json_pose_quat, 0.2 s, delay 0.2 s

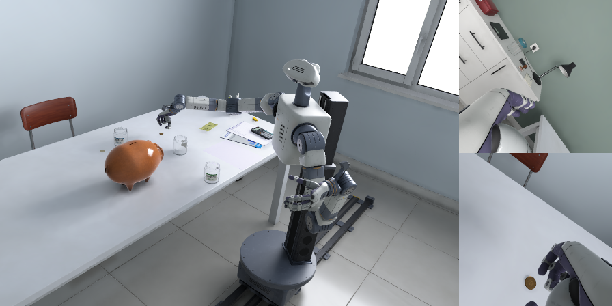R 653 -584 59, 6 7 -100, 61 -79 -2, 24, tips 16 20 106, 17 74 107, 6 44 74, -10 40 67, -21 39 60. L 272 537 370, 93 -38 3, -38 -91 19, 96, tips 15 12 123, 21 -106 124, 4 -106 125, -13 -107 122, -28 -104 102. Base. Camera 778 1592 1119, -22 -85 -48, -98 19 10
{"right": {"position": [0.653, -0.584, 0.059], "rotation": [0.026, -0.945, -0.323, -0.039], "gripper": 0.024, "thumb": [0.016, 0.020, 0.106], "index": [0.017, 0.074, 0.107], "middle": [0.006, 0.044, 0.074], "ring": [-0.010, 0.040, 0.067], "little": [-0.021, 0.039, 0.060]}, "left": {"position": [0.272, 0.537, 0.370], "rotation": [0.203, 0.692, -0.070, 0.689], "gripper": 0.096, "thumb": [0.015, 0.012, 0.123], "index": [0.021, -0.106, 0.124], "middle": [0.004, -0.106, 0.125], "ring": [-0.013, -0.107, 0.122], "little": [-0.028, -0.104, 0.102]}, "base": [0.000, 0.000, 0.000]}

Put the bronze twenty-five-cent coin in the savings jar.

{"right": {"position": [0.658, -0.622, 0.025], "rotation": [-0.001, -0.947, -0.320, 0.001]}, "left": {"position": [0.272, 0.538, 0.370]}}
